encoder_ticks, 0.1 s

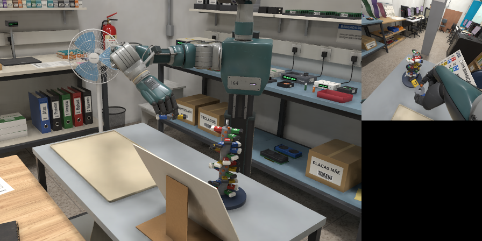R joints 93 58 -84 85 127 -73 -20, 538 -177 1099, -33 26 -91, 60 80 1, 13, tips 16 27 124, 16 65 125, 6 45 63, -10 42 56, -22 42 51. Torso joints 711. Base. Camera 1581 106 1457, -92 -22 -33, -24 97 2
3108,2707,1089,3019,3490,1220,1821,13,16,27,124,16,65,125,6,45,63,-10,42,56,-22,42,51,711,0,0,2048

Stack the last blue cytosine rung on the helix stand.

3167,2565,1054,2914,3546,1166,1770,0,16,38,121,17,54,122,6,45,63,-11,43,55,-22,42,51,710,0,0,2048
